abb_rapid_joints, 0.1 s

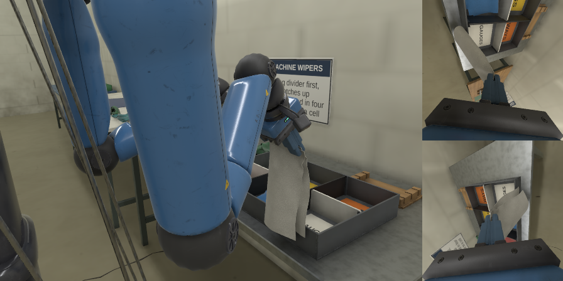R joints -37 3 125 -17 -94 -61, 477 -1 284, 59 8 -80, -80 -1 -60, 3. L joints 0 -6 131 29 -88 -90, 477 106 292, 52 -49 -70, 80 1 60, 2. Torso joints 816. Base. Camera -21 -483 512, 47 83 -29, 86 -51 -5
T_ROB_R: MoveAbsJ [-36.7,2.9,124.6,-17.0,-94.2,-61.5], vmax, fine, tool0;
T_ROB_R: g_MoveTo 2.7;
T_ROB_L: MoveAbsJ [-0.1,-5.9,131.1,29.4,-88.3,-90.2], vmax, fine, tool0;
T_ROB_L: g_MoveTo 2.3;
Set_torso [815.6];
Set_base [0.0,0.0,0.0];

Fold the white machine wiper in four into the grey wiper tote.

T_ROB_R: MoveAbsJ [-34.7,5.0,120.9,-15.2,-93.5,-62.4], vmax, fine, tool0;
T_ROB_R: g_MoveTo 0.0;
T_ROB_L: MoveAbsJ [-0.3,-3.4,127.2,28.6,-88.4,-89.9], vmax, fine, tool0;
T_ROB_L: g_MoveTo 0.0;
